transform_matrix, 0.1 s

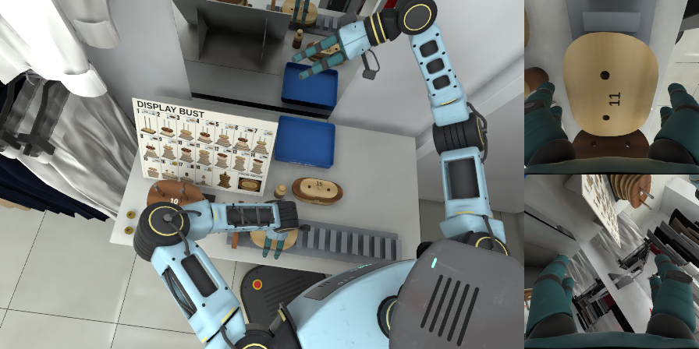R 585 -85 475, 23 74 -64, -52 65 56, 112, tips 19 -66 131, 19 66 131, -19 66 131, -19 -66 131. L 298 56 62, 0 0 -100, -88 48 0, 112, tips 18 80 123, 19 -80 123, -19 -79 123, -19 79 123. Base. Camera 203 226 1006, 28 -20 -94, -35 -93 9
right matrix: -0.822 -0.519 0.233 0.585 -0.199 0.647 0.736 -0.085 -0.533 0.559 -0.635 0.475; gripper: 0.112; thumb: 0.019 -0.066 0.131; index: 0.019 0.066 0.131; middle: -0.019 0.066 0.131; ring: -0.019 -0.066 0.131
left matrix: -0.476 -0.879 0.001 0.298 -0.879 0.476 -0.002 0.056 0.001 -0.002 -1.000 0.062; gripper: 0.112; thumb: 0.018 0.080 0.123; index: 0.019 -0.080 0.123; middle: -0.019 -0.079 0.123; ring: -0.019 0.079 0.123
base: 0.000 0.000 0.000

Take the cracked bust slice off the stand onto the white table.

right matrix: -0.822 -0.519 0.233 0.585 -0.200 0.647 0.736 -0.085 -0.533 0.558 -0.636 0.475
left matrix: -0.476 -0.879 0.001 0.298 -0.879 0.476 -0.003 0.055 0.002 -0.003 -1.000 0.074; index: 0.019 -0.080 0.122
